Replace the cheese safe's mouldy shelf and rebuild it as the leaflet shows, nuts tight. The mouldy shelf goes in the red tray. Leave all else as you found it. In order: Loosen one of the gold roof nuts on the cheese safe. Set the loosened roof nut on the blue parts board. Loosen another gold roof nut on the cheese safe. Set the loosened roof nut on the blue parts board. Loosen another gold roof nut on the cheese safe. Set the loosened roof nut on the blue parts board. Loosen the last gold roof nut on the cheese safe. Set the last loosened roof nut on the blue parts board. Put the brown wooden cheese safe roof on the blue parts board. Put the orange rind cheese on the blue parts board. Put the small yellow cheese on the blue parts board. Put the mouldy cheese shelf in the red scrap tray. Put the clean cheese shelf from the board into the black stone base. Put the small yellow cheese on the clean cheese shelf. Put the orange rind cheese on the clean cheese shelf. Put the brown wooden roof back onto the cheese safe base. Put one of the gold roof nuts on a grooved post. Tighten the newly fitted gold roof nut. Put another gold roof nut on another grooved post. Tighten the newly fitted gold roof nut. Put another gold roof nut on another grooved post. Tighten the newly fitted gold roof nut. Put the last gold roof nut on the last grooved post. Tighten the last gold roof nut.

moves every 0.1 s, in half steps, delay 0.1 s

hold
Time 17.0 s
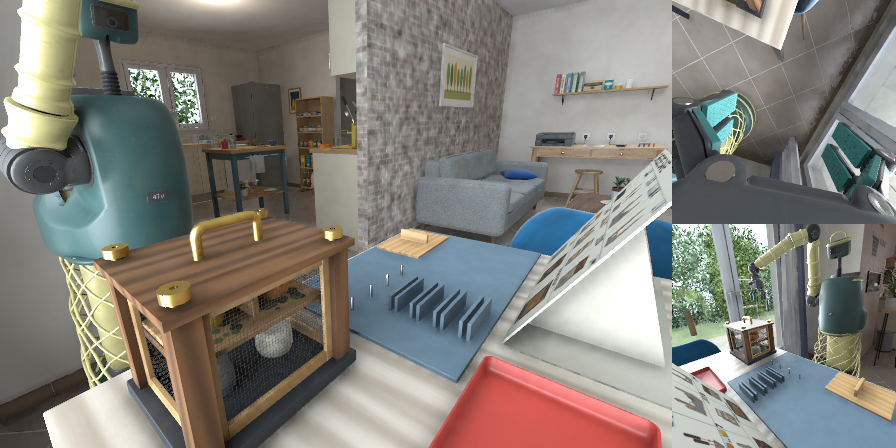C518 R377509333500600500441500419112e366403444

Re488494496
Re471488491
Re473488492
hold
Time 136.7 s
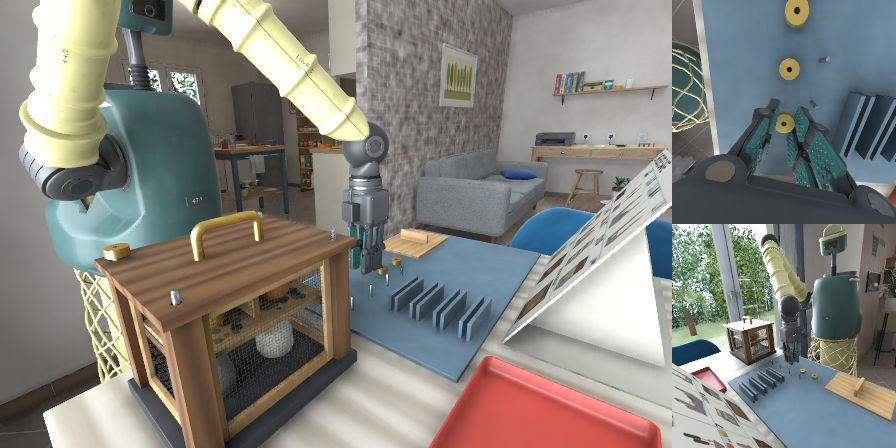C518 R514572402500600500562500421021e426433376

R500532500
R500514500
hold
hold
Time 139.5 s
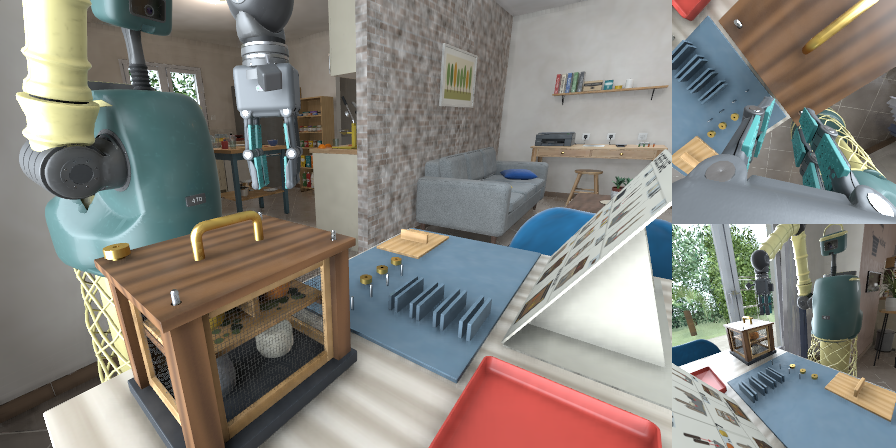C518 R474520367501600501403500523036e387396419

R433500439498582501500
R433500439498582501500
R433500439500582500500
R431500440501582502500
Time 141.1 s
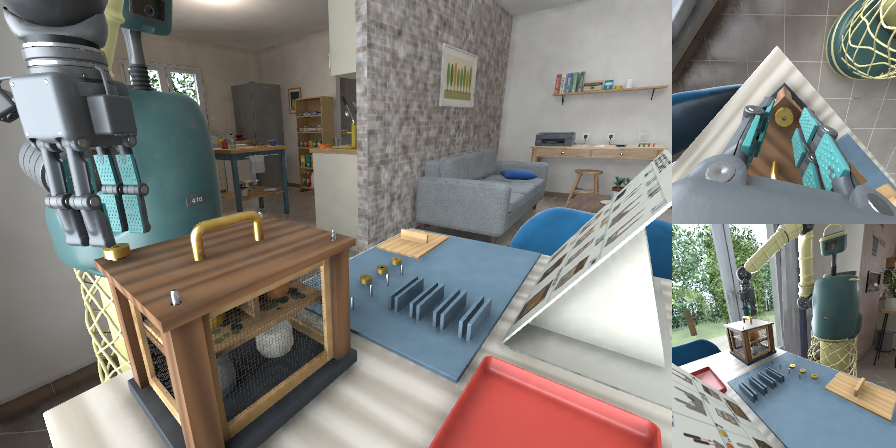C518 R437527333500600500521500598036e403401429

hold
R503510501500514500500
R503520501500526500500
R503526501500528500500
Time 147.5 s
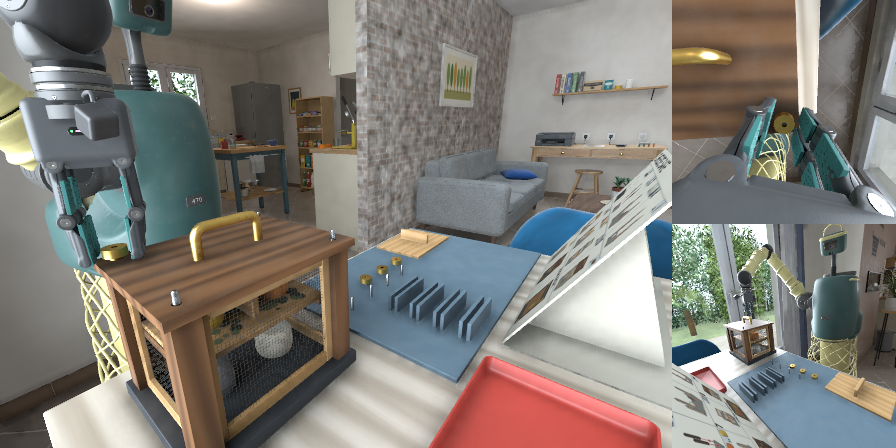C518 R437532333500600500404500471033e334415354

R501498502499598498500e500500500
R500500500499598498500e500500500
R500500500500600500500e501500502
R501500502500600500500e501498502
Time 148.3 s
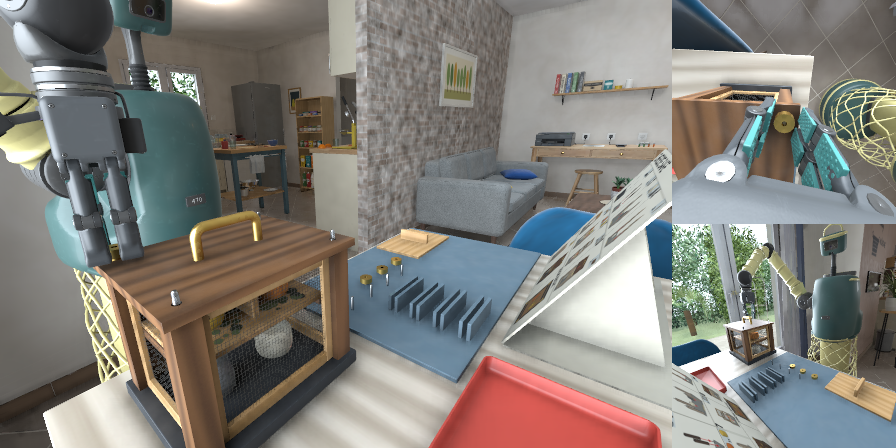C518 R437532333500600500446500584033e335413357

hold
hold
R499498503500498500479e492506491
R499498503500488500500e484516479
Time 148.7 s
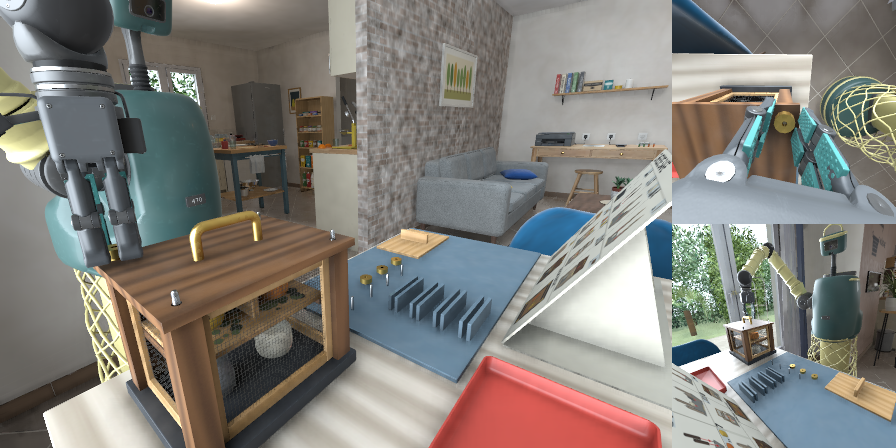C518 R437532334500600500446500584030e335414356

R500500500500452500500e472536459
R500500500500414500500e462556439
R500500500500394500500e460566431
R502500499500390500500e464570433
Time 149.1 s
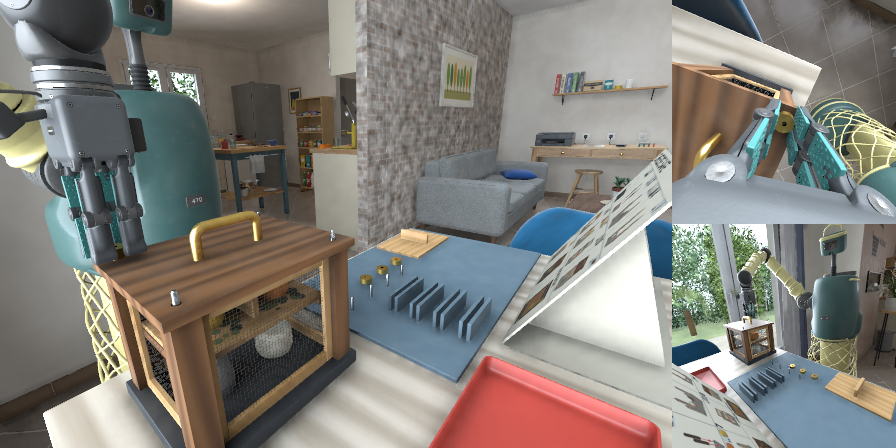C518 R437532333500600500410500543021e327424345

R503500501501390502500e469570437
R503500501501390502500
R503498501500390500500e477566448
R503498501500390500500
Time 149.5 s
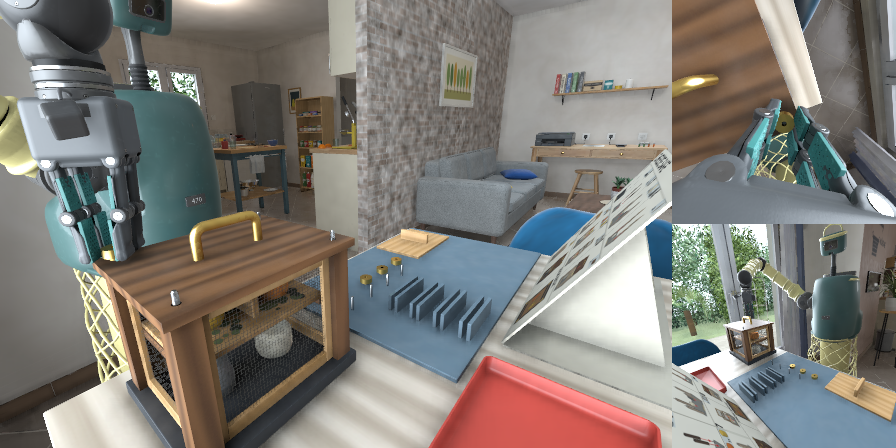C518 R437532333500600500407500462021e322438333

R502498499500390500500e485560458
R503498501500390500500
R503498501500392500500e493552467
R503498501500392500500
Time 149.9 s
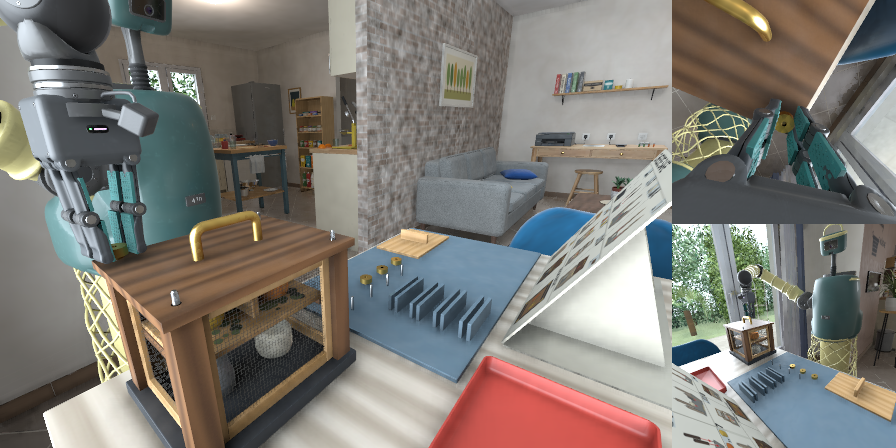C518 R437532334500600500456500410021e319447327

R502498499498394501500e496544477
R503498501498396501500
R503498501498396501500e498536480
R503498501498394501500
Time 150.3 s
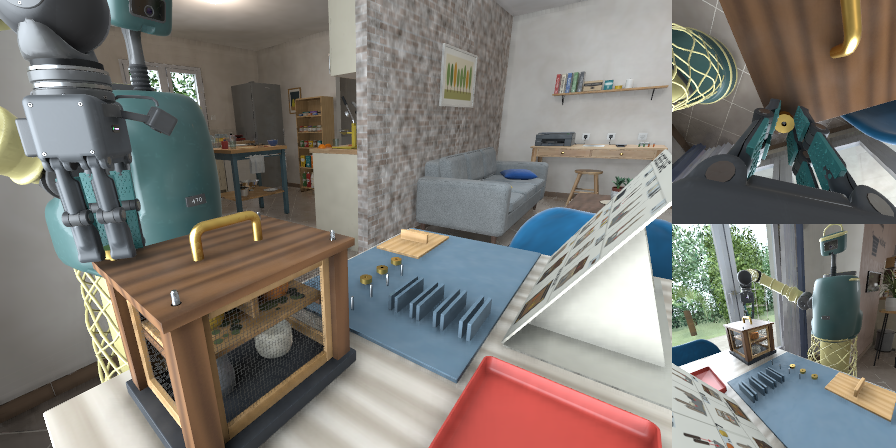C518 R437532334500600500534500406021e318457321

R503498501498396501500e500530484
R503498501498396501500
R502498499499394503500
R503498501499394503500e502526487
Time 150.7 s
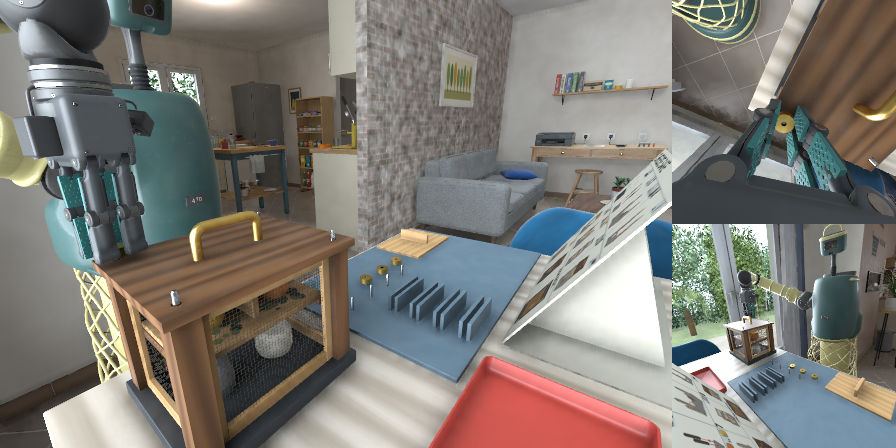C518 R437532334500600500595500468021e318465317

R503498501500420500500
R502498499500462500500
hold
hold
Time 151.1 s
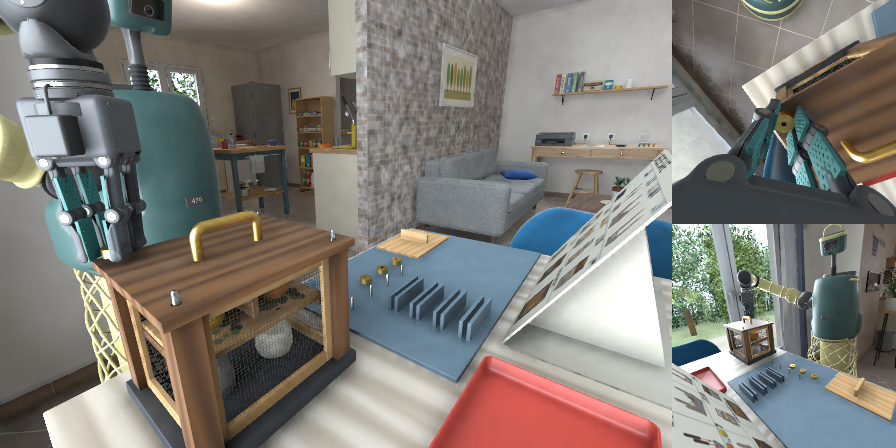C518 R437532334500600500600500504021e318468316

R503498501500502500512
R503498501500510500500
R503498501500546500500
R501500502499584498500
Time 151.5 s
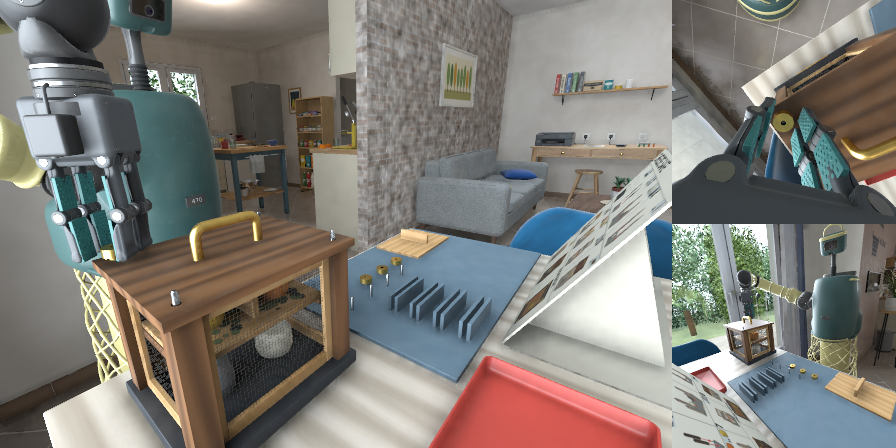C518 R437532333500600501600500496033e318468316

R501498502499600498500e499478510
R498500501500604500500
R500500500500606500500
R501498502501604497500e502472515
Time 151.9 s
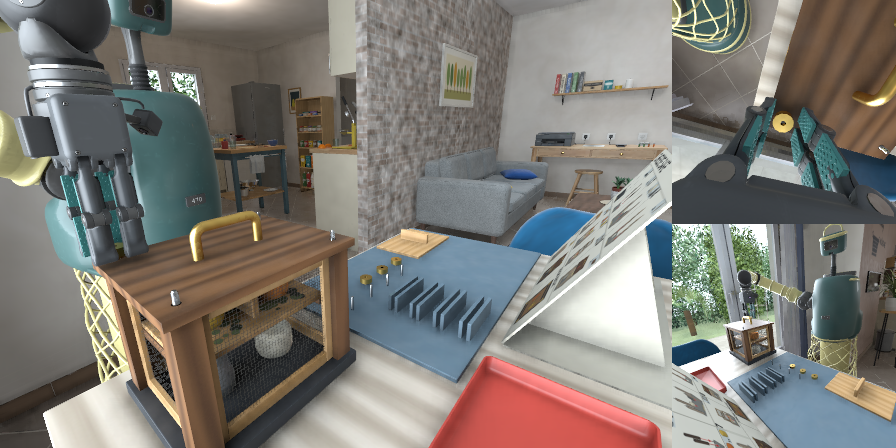C518 R437532333500600500570500428033e318463318

R499496503501602497500
R498500501500604500500e503468517
R501500502500604500500
R504500502502604499500e506462522
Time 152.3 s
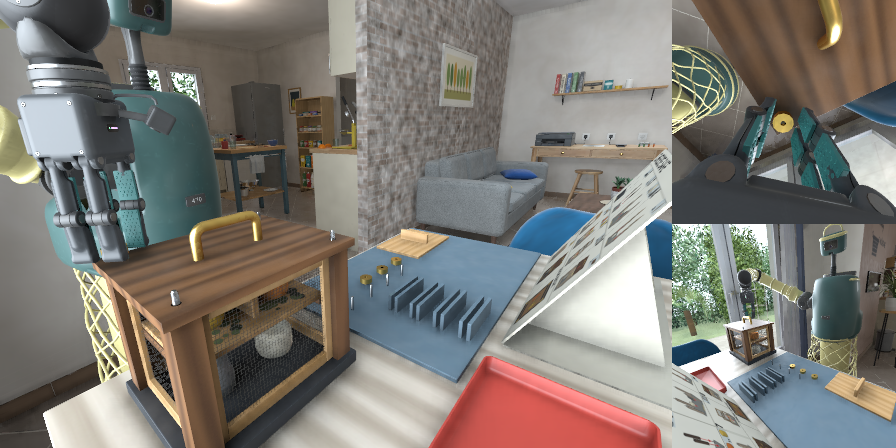C518 R437532333500600500488500401033e319453323

R501498502501606497500
R498498501499608498500e507454528
R499498503500608500500
R501500502500608500500e514446536
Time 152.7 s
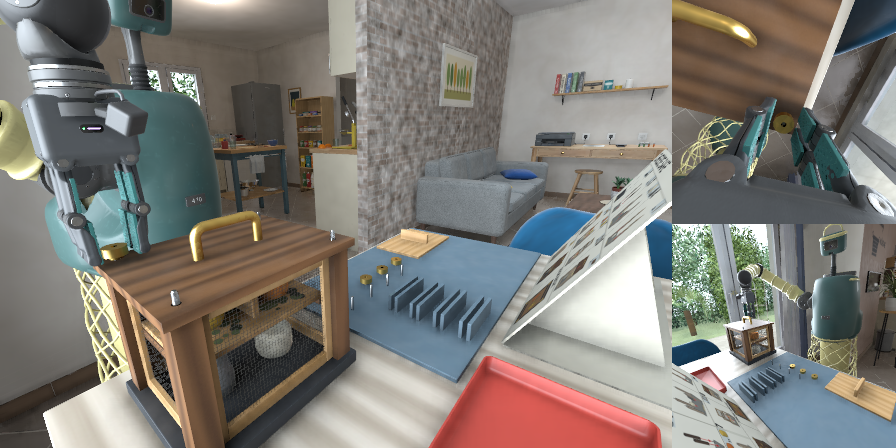C518 R437532333500600500419500441033e321443330

R501498502500608500500
R500498500501610497500e518440547
R500498500501610497500e519440549
R499500503500610500500e526438554
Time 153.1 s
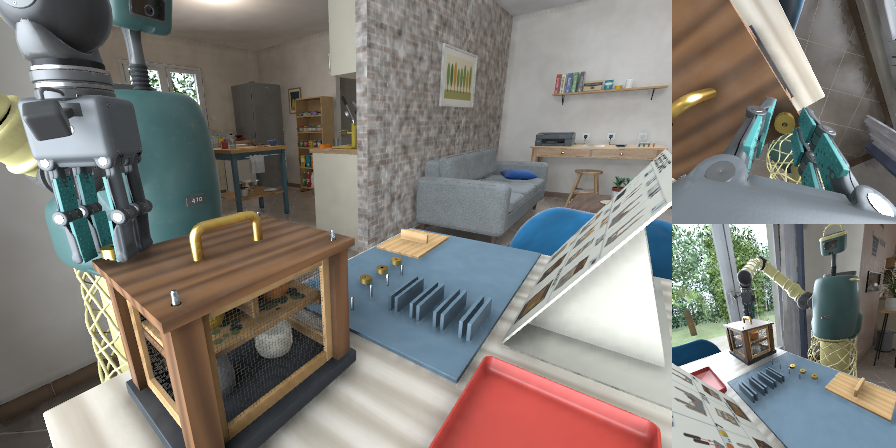C518 R437532333500600500402500520033e325430340

R501498502500608500500
R501498502499610498500e536434567
R499498503499584498500
R498500501500540500500
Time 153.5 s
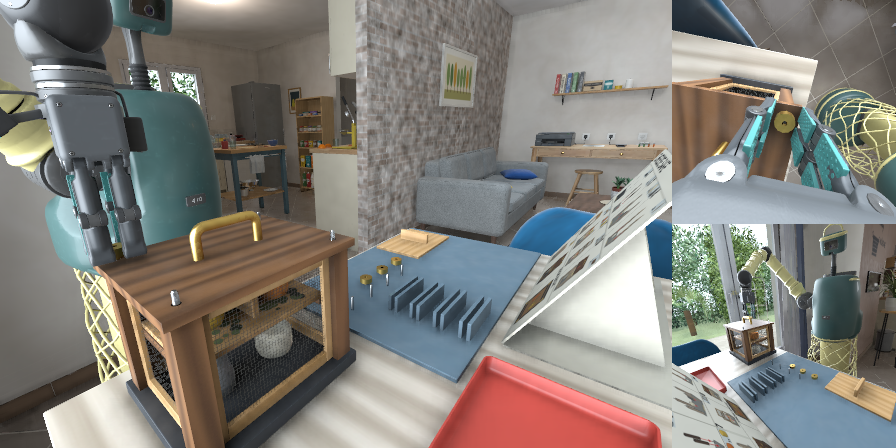C518 R437532334500600500443500582033e332416353

hold
hold
hold
R501498502500498500479
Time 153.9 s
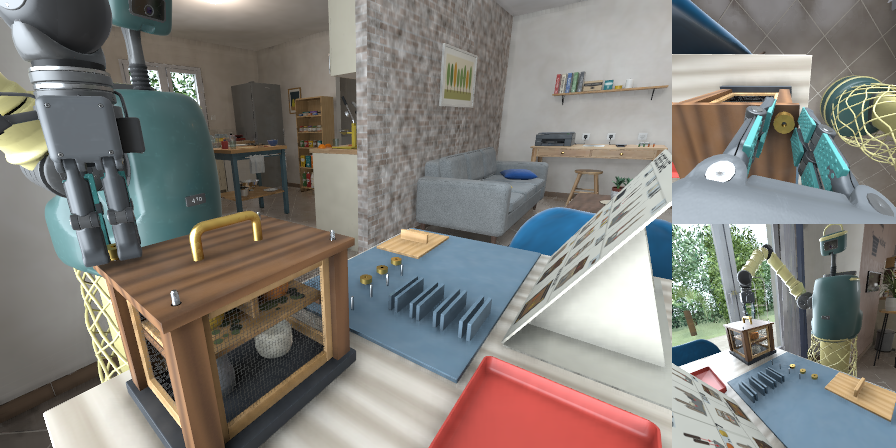C518 R437532333500600500447500585033e333416354

R501498502500488500500
R500500500500450500500e476534463
R500500500500414500500e462558439
R501500502500394500500e461568432
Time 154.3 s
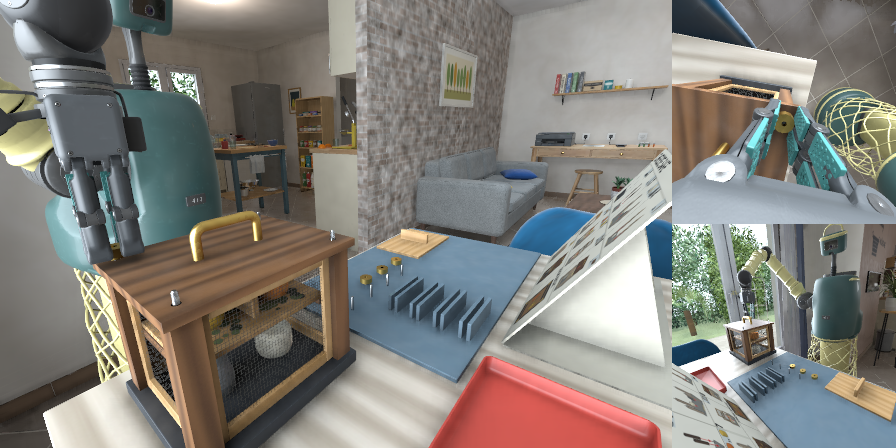C518 R437532333500600500421500561021e329422347

R503500501500390500500e468570436
R503500501500390500500e471570441
R503500501500390500500e475568445
R503498501501390502500e480566449
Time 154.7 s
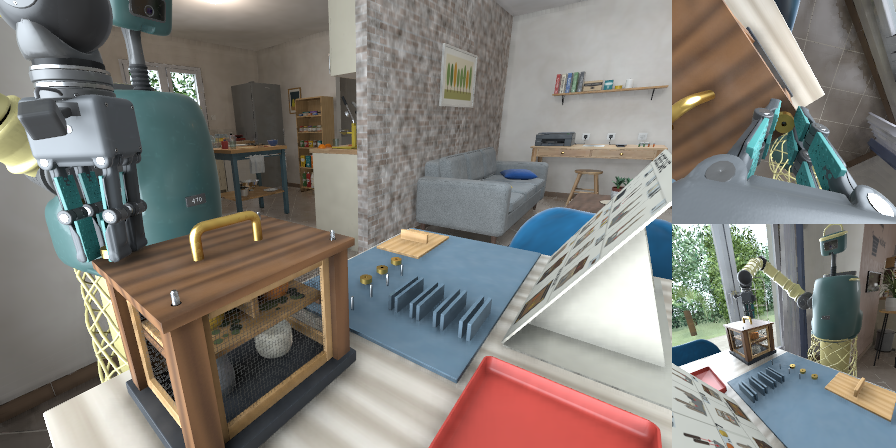C518 R437532333500600500402500482021e322436334

R503498501501390502500
R503498501500390500500e487558461
R503498501500390500500
R502498499500392500500e492550470
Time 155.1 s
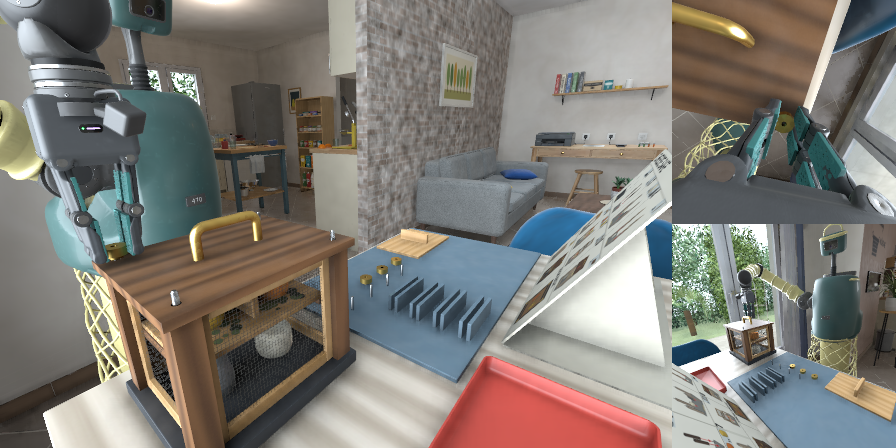C518 R437532333500600500447500415021e319449326

R503498501500394500500
R502498499498396501500e495542475
R502498499498396501500
R503498501498394501500e498536480
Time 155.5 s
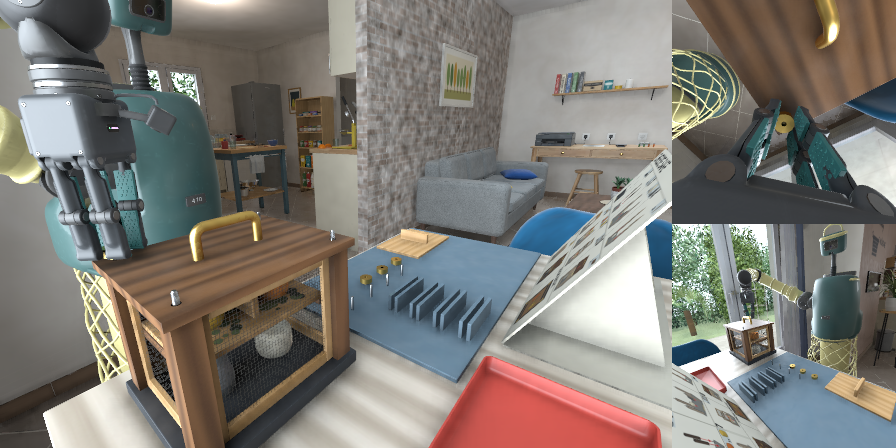C518 R437532334500600500524500403021e318458321

R503498501498394501500
R502498499500394500500
R502498499500396500500e499530487
R502498499498394501500
